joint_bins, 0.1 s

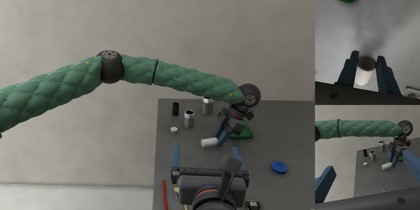R joints 49 66 -37 141 -121 29 28, 612 -144 294, 60 80 -7, 80 -60 2, 110. L joints 97 16 -108 60 -67 102 22, 915 90 32, -40 15 -91, -34 -94 0, 29. Torso joints 513. Camera 312 -429 658, 45 72 -52, 85 -53 0

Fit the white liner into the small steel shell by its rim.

128 128 128 128 128 128 128 255 131 131 130 133 127 125 129 0 128
